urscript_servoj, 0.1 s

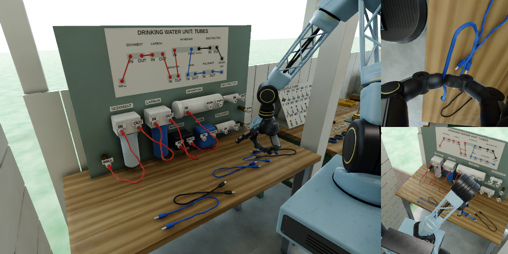R joints 64 30 49 137 -54 33 32, 461 -174 138, 0 -8 -100, 100 -4 0, 0, tips 0 -13 156, 30 126 155, 0 8 158, -30 126 155. Torso joints 535. Base. Camera 8 627 636, 71 -58 -39, -64 -76 -3
servoj([1.1135, 0.5165, 0.8565, 2.3973, -0.9445, 0.5731, 0.5605])
rq_move(255)
set_thumb([0.000, -0.013, 0.156])
set_index([0.030, 0.126, 0.155])
set_middle([0.000, 0.008, 0.158])
set_ring([-0.030, 0.126, 0.155])
set_torso([0.535])
set_base([0.000, 0.000, 0.0000])

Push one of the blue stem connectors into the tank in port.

servoj([1.0443, 0.5655, 0.7741, 2.4033, -1.0496, 0.5324, 0.6795])
set_thumb([0.000, 0.001, 0.147])
set_index([0.030, 0.127, 0.155])
set_middle([0.000, -0.015, 0.142])
set_ring([-0.030, 0.126, 0.156])
set_base([0.000, 0.000, -0.0001])
